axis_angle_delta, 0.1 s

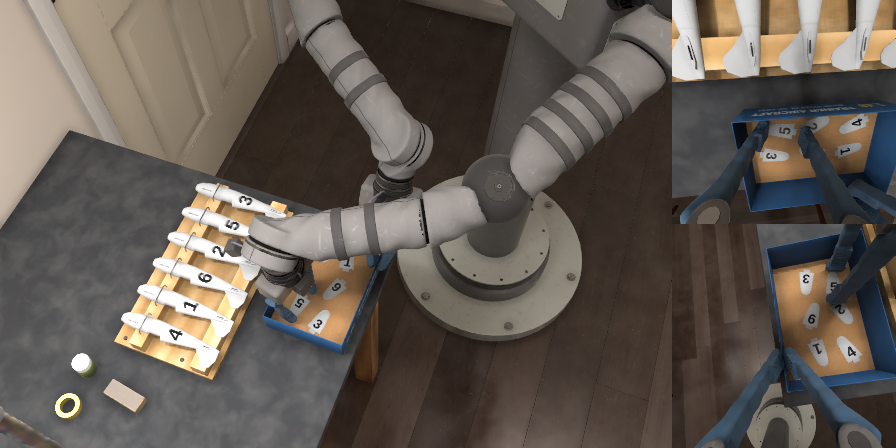R 501 150 42, 35 24 -91, 57 -82 0, 1. L 663 127 25, -7 -3 -100, -92 -38 8, 47. Camera 837 631 1217, -23 -44 -87, -84 54 -5

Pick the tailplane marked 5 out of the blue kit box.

right position: 0.0 0.0 -0.1; rotation: 0.66 -0.72 -0.22 0.1; gripper: 3.5
left position: 0.0 0.0 0.0
